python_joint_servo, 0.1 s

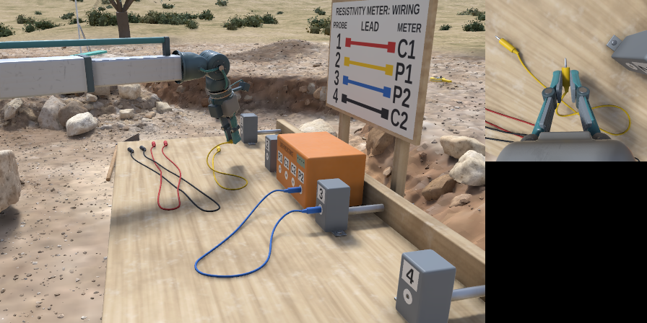R joints -18 90 203 203 6 -71 -18, 938 308 78, 28 20 -94, 57 -82 0, 12. Torso joints 595. Base. Camera 654 -941 411, 23 92 -30, 97 -24 0
arm.servo_j([-0.309, 1.579, 0.203, 0.203, 0.110, -1.245, -0.319])
arm.gripper.move(0.012)
torso.move(0.595)
base.move(0.000, 0.000, 0.000)

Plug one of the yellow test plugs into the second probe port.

arm.servo_j([-0.292, 1.576, 0.194, 0.194, 0.047, -1.227, -0.131])
arm.gripper.move(0.000)
